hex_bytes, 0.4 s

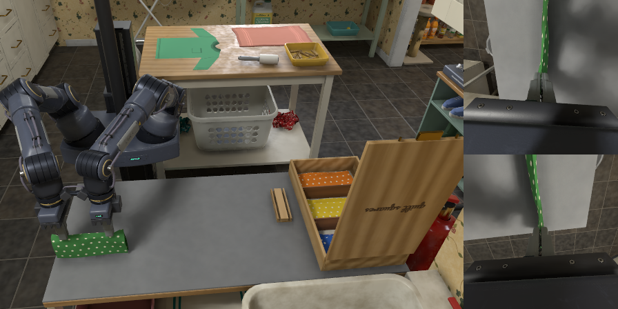R -447 845 701, 1 100 -8, 11 -8 -99, 2. L -324 845 715, 1 100 -9, -10 9 99, 2. Base. Camera 946, 1 62 78, 100 -2 0

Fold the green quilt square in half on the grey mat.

8047F27FD7F27FB808FEF8058007FF800800800FEB800800800
